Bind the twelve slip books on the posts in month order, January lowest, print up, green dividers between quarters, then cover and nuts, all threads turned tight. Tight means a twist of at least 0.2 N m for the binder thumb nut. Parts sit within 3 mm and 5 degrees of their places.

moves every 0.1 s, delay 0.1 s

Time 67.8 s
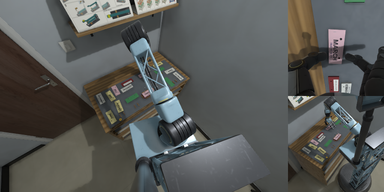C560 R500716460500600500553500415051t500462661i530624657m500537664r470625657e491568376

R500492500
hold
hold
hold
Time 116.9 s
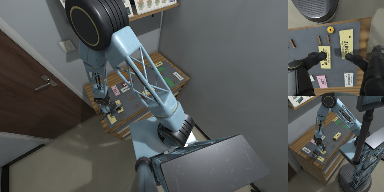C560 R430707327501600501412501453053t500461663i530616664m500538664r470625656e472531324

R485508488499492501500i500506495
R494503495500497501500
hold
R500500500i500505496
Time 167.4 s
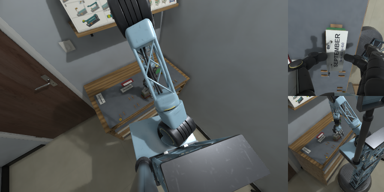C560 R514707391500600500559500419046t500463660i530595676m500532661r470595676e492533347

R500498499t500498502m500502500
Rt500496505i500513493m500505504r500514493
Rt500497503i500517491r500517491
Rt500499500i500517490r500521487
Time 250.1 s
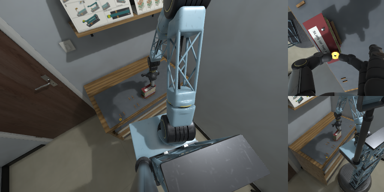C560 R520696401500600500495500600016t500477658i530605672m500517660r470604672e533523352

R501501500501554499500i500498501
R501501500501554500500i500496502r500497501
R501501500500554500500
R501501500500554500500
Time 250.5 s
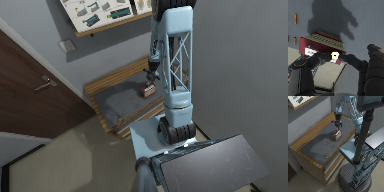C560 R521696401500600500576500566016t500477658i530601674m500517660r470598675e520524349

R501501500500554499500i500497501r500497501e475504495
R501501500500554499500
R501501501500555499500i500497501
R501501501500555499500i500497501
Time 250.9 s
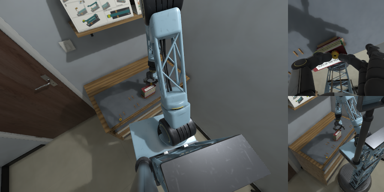C560 R521695401500600500600500501016t500477658i530598675m500516660r470595676e512524347

R500501501501554499500
R501501500501553500500
R501501501500553500500
R501501501500549500500t500504498m500496498
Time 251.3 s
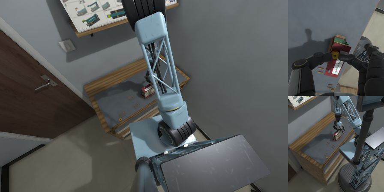C560 R520695400500600500570500428016t500477658i530595676m500516660r470595676e500527345

R500501501500540499500t500501500m500499500
R501501501500528499500t500499500m500499500
R501501502500514500500t500498500m500500499
R501501501500504500500m500500499
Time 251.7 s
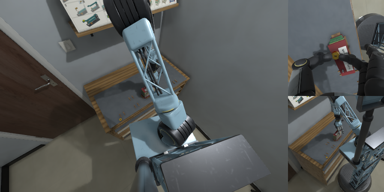C560 R520695401500600500517500401017t500477658i530595676m500518661r470595676e490531343

Rt500497500m500500499
R500501500500496500500t500495500m500502499
R500500500500488500500t500494500i500513494m500507499r500512494
R500500499500477500500t500497500i500520489m500508500r500520489
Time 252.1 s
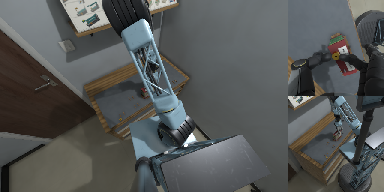C560 R521695401500600500514500401022t500475658i530595676m500520660r470595676e490531343

R501500499500462500500t500499500i500519488m500505500r500520488
R501500500499451500500i500514490m500501500r500516489
R501500501499447500500i500512491m500499500r500512491
R500500501500446500500i500509493r500508493
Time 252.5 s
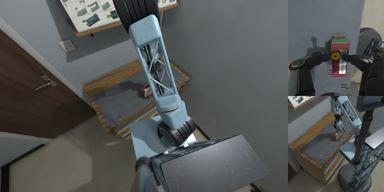C560 R521695401500600500561500421032t500472658i530615664m500527660r470616664e498528345

R500500500500445500500
R500500500499445500500r500501499
R500500501499445500500i500502498
R500500501500445501500i500503497r500503497
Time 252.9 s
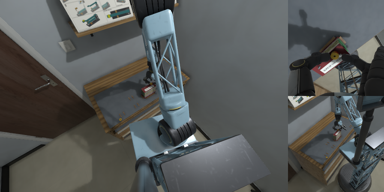C560 R521696401501600500600499491031t500472658i530622659m500526660r470620661e509525347

R500500500500445501500r500504496
R500500500500446500500t500501500r500504496
R498500501499446500500r500503497
R499500500499445500500
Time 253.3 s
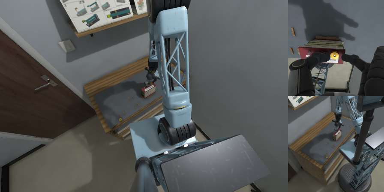C560 R521696401501600501574499567031t500472658i530622659m500526660r470620661e520523349

R500499500499445501500e530499506
R500499500500446501500r500503497
R500500500500446501500i500504496r500503497
R499501499500445500500r500506495
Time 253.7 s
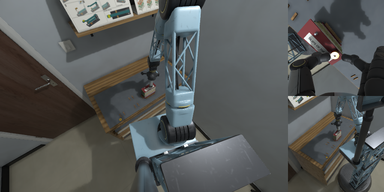C560 R520696402500600500501500600030t500472658i530622659m500526660r470619662e531523351

R499500500500445500500r500507494
R499500500499446500500r500508493
R500500499499446500500r500503497
R500500499500448501500t500502500i500502498m500498500
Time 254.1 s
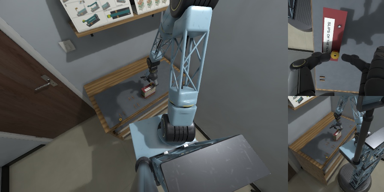C560 R520696402501600500427500569030t500472658i530622659m500526660r470624658e541524353

R500500499500460501500t500505500m500495500
R500500500500474500500t500509500m500492500
R499500500500487500500t500504500i500503497m500495500
Rt500503500m500495500
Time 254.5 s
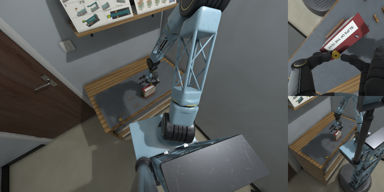C560 R520696401500600500401500515022t500476658i530621660m500521660r470624657e549525354

Rt500498499m500499499
Rt500500498i500502498m500497498r500497503
R500501500500503500500t500501498i500499500m500496498r500493506
R500500500500513500500t500503499i500498502m500495499
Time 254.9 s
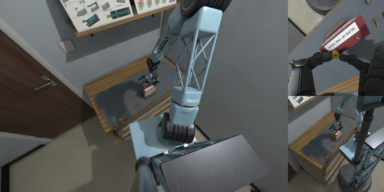C560 R520696401500600500401500511019t500476658i530620661m500518659r470624657e550525354

R500500501500526500500i500498502r500493505
R500500501500540500500t500504499i500498502m500494498r500492506
R501501501500549500500t500505498i500496503m500493497r500492506
R501501501500553500500t500506498i500495504m500492497r500492505
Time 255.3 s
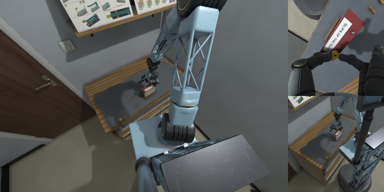C560 R520696401500600500411500545018t500476658i530616664m500518660r470615665e545524354

R501501500500554499500i500496503r500492505
R500501500500555499500i500497502r500492505
R500501500500555500500i500497502m500492496r500492505
R500501500500554500500e480500497
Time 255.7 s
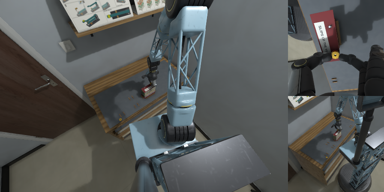C560 R520696402500600500471500596018t500476658i530610669m500518660r470605671e534523352

R501501500500554500500
R501501500500554499500i500498501r500498501
R500501500501554499500
R500501501501554499500
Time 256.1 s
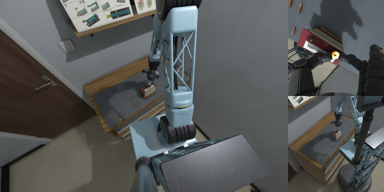C560 R521696401500600500549500587018t500476658i530608670m500518660r470600675e526523350

R501501501500554500500i500496502r500498500
R501501501500554500500
R501501501501554499500i500496502r500498501
R501501501501554499500i500496502r500497501
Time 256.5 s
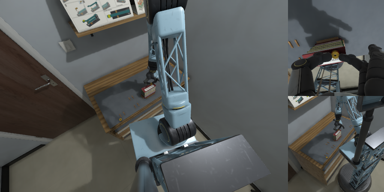C560 R520696401499600500597501525018t500476658i530604672m500517660r470597675e515524348

R501501501500555499500
R502501501500555500500i500496502
R501501501500554500500
R501500500500553499500i500497501
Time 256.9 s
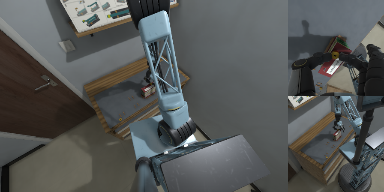C560 R520696401500600500584500447017t500477658i530600674m500517660r470594676e503526346

R500500500500550499500t500503498m500494497e473509495
R500500501500542499500t500501499i500501500m500498499
R501500501500531500500t500499500i500502499m500500499
R500500501501517500500m500501500
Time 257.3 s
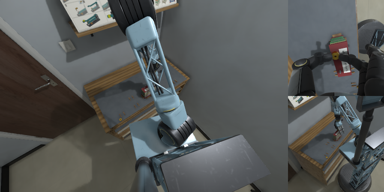C560 R521696400500600500527500404016t500478658i530598675m500518660r470594676e492530344

Rt500498500
Rt500497500m500501500
R500501500499498500500t500496500m500502499
R500501500499490500500t500495500i500509495m500507499r500510495
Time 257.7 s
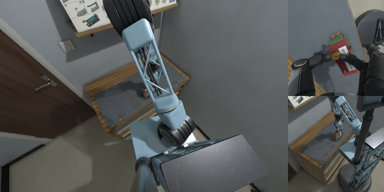C560 R520696401500600501513501401020t500476658i530599674m500519660r470594676e490531343

R501500500500479500500t500497500i500516491m500506500r500520489
R501499500500465500500i500516490r500520489
R501500500500453500500i500514490r500516490
R500500500500447500500i500506495r500512491
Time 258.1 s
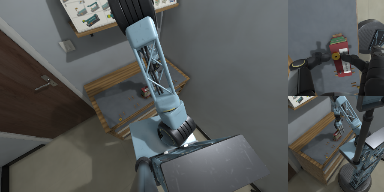C560 R521696401500600500542500409029t500473658i530614666m500525660r470611667e495529344

R501500500500446500500i500506495r500509493
R500500501500445500500i500505496
R500500501499445500500
R500500501499445500500i500505496r500501499
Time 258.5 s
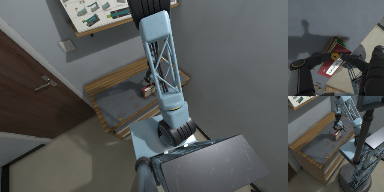C560 R521696401500600500594500467030t500472658i530618663m500525660r470624658e506526347

R499499500500445500500i500505496r500502498
R499499500500446501500
R500500500499446501500
R500501501499445500500
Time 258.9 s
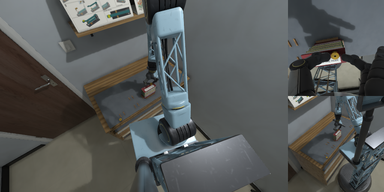C560 R520696401500600501588499547030t500472658i530623658m500525660r470623659e517524349

R499500501500445500500r500503497
R499500500500446501500
R500500500499446501500
R500500500499445500500
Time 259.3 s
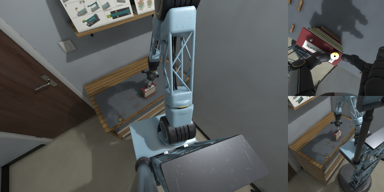C560 R520696402500600500516500599030t500472658i530625657m500525660r470623659e530523351

R499500499500445500500
R499500499500446500500
R500500500500446501500
R499500500499445501500
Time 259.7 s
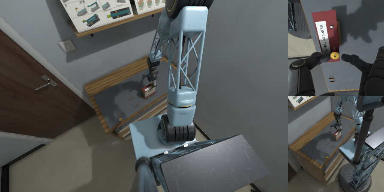C560 R520696402501600500446500584030t500472658i530625657m500525660r470622659e537524353

R500500499500447500500t500501500m500499500r500502498
R500500499500457500500t500505500m500496500
R499500499500471500500t500508500m500492500
R500500500500485500500t500504500m500496500
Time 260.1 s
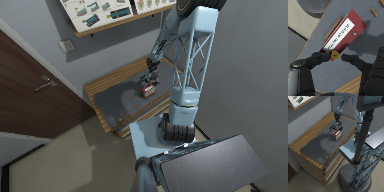C560 R520696401501600500403501525028t500473658i530625657m500524660r470622660e547525354

R500500500t500503500m500495500
Rt500498500m500499500
Rt500500499i500498502m500497499r500502498
R500500500500501501500i500495504m500496498r500499501
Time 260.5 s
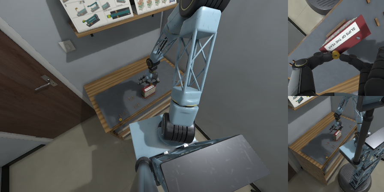C560 R520696401501600500401501511019t500477658i530625657m500519660r470621660e549525355

R500500501500510501500t500501499i500493506r500497502
R500500501500523500500t500503499i500494505m500496499r500497503e493499500
R500500501500537499500i500492506m500495499r500497503
R500500500500548500500t500504498i500493505m500495498r500493505
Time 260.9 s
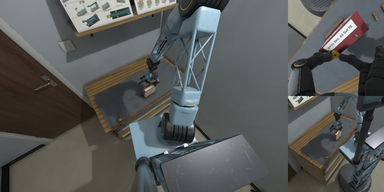C560 R520696402500600500404500527018t500476658i530619662m500518659r470618663e548525354

R500500500500554500500t500505498i500493505m500494498r500494504
R500501500500555500500t500506498i500492505m500493497r500495503
R500501500500554500500i500492505r500500499
R500501500500554500500i500492505r500502499
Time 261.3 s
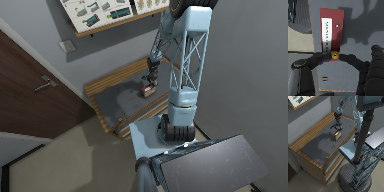C560 R520696402500600500449500586018t500476658i530610668m500518660r470607671e538524353

R500501500500554499500i500492504r500503498
R500501500500554499500
R500501500500554500500i500495502
R500501500501555500500i500495502
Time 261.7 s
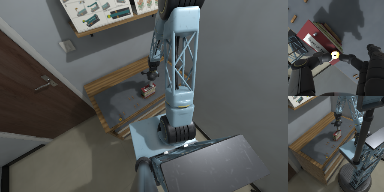C560 R520696402500600500526500596018t500476658i530600674m500518660r470606672e528523351

R501501500501555499500
R501501500500554499500
R501501500500554500500
R501501501500554500500
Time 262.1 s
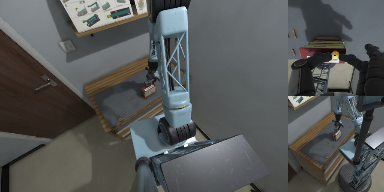C560 R521696401500600500588500547018t500476658i530596676m500517660r470605672e518524349

R501501501500554499500
R501501501500555499500
R502501501501555499500e474507495
R502501501501554499500
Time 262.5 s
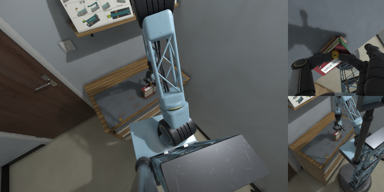C560 R520696401500600500595500469018t500476658i530595676m500517660r470605672e506526347

R502501501500553500500
R501501501500552500500m500494497r500502498
R501501501500544500500t500502499m500497499r500501499
R501500501500534499500t500498500m500499500r500501500
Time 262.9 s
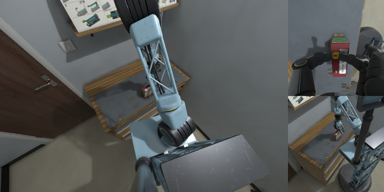C560 R520696400500600500544500410017t500478658i530595676m500518660r470605672e496529344

R500500501500520499500m500501500
Rt500497501
Rt500497500m500501499
Rt500496500i500502499m500502499
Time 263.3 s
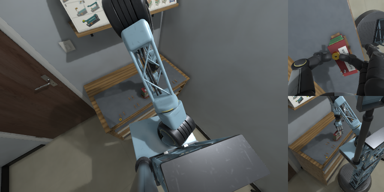C560 R521696401500600500513500401020t500476658i530595676m500519660r470605672e490531343

R500501500500492500500t500495500i500508496m500507500r500505497
R501500499500482500500t500497500i500516491r500512491
R502500500500468500500t500499500i500517490m500504500r500512492
R501500500500455500500i500516490m500501500r500506495
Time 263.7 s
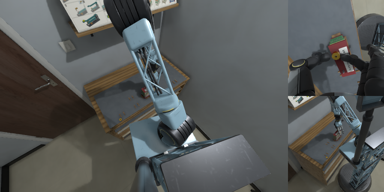C560 R521696401501600500525500403029t500472658i530603672m500524660r470611668e492531344

R500500501499448500500i500512492r500505496
R500500501499446500500i500510492r500509493
R500500500500445500500i500507494
R500499501500445501500r500505495
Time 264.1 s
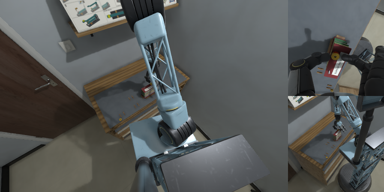C560 R521696401501600500589499454030t500472658i530621660m500526660r470621660e505526346

R500499500499445501500r500502498
R500500501499445500500r500503497
R499500501500445500500
R499500500500445500500r500505496
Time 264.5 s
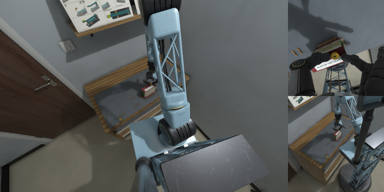C560 R521696401501600500597500524030t500472658i530624657m500526660r470621660e513525348

R500500500500446500500
R500500500499446501500r500503497
R500500500499445501500r500500499
R500500501500445500500
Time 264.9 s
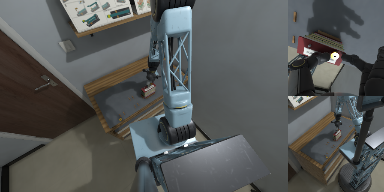C560 R520696401501600500548500587030t500472658i530624657m500526660r470625657e524523350

R499500500500446500500
R498500500499446500500r500501500
R500500500499445501500r500500501
R500500500500445501500r500500501
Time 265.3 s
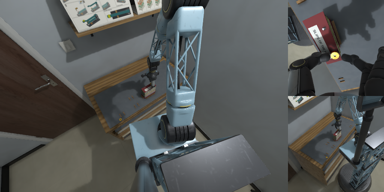C560 R520696402501600500469500595030t500472658i530624657m500526660r470625656e534524352

R499500499500446501500
R499500499500446500500t500501500m500499500
R500500499500455500500t500504500m500496500
R500500499500468500500t500508500m500495500
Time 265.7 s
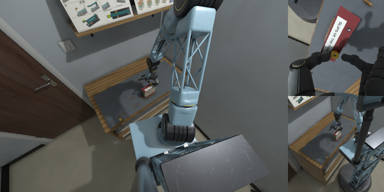C560 R520696402500600500409500542030t500472658i530624657m500525660r470624658e545525354

R500500500500482500500t500505500m500495500
Rt500503500m500495500
Rt500497500m500495500
Rt500499499m500499499
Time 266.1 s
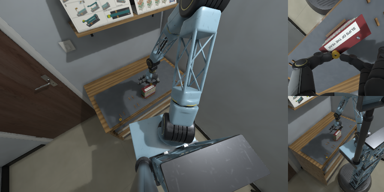C560 R520696402500600500401500511020t500477658i530624657m500520660r470623658e549525355

Rt500501498i500497503m500497498r500499500
R500500500500509500500i500493506m500497498r500497503e501501501
R500500500500520500500t500503499m500496498r500496504
R500500500500534500500t500504499i500493505m500495498r500496503
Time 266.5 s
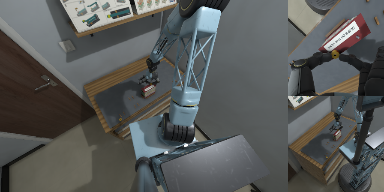C560 R520696402500600500401500516019t500476657i530622659m500518659r470620661e549525355

R500500500500546500500i500492506r500495504
R500500500500553500500t500505499i500492506m500494498r500495504
R500500500500555500500t500506498i500492505m500493497r500496502
R500501500500555500500i500492505r500496503
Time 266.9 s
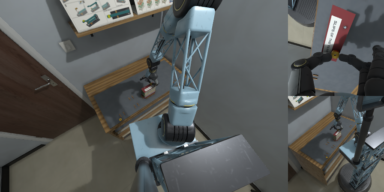C560 R520696402500600500429500571018t500476658i530613667m500518659r470613667e541524353

R500501500500554500500i500492505r500497502
R500501500500554500500i500492505r500494504
R500501500501555499500i500493504r500497502
R500501500501555499500
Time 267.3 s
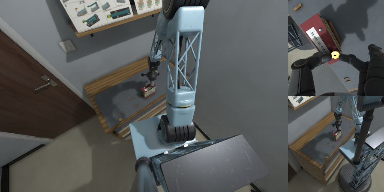C560 R520696402500600500502500600018t500476658i530603673m500518660r470609670e532524352

R500501500500554500500r500499501
R500501500500554500500
R501501500500555499500t500505498i500498501r500499500
R501501501501555499500r500501499
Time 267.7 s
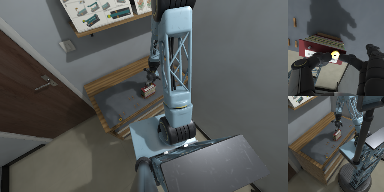C560 R520696401500600500580500559018t500476658i530599675m500518660r470606671e518524349

R501501501501554499500
R502501501500554500500r500497502
R501501501500555500500
R502501501501555499500
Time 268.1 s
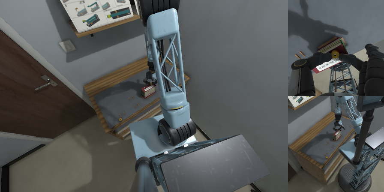C560 R520696401500600500600500493018t500476658i530597676m500517660r470606671e510525348

R502501501501555499500r500499500
R501501501500554499500
R501501502500553500500
R501500501500546500500t500502499m500497499
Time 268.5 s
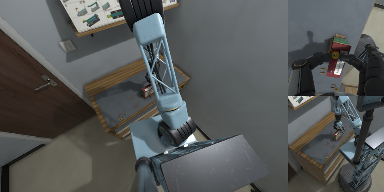C560 R520696400500600500564500423017t500477658i530597676m500517660r470602673e498528345

R500500501500536500500t500499500m500500501r500500501
R500500501500522499500t500498500m500501500
R500500501500509499500t500497500m500501500
Rt500497500m500501499
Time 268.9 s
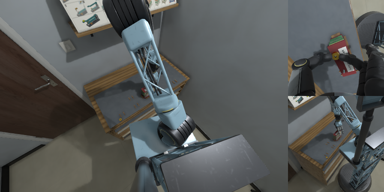C560 R520696400500600500515500401018t500477658i530597676m500519660r470604673e489532343

Rt500497500m500502499r500501499
R500500500500493500500t500495500i500503498m500506499r500504497
R500500500500484500500t500497500i500515491m500506500r500514490
R501500500500471500500i500520487r500514490
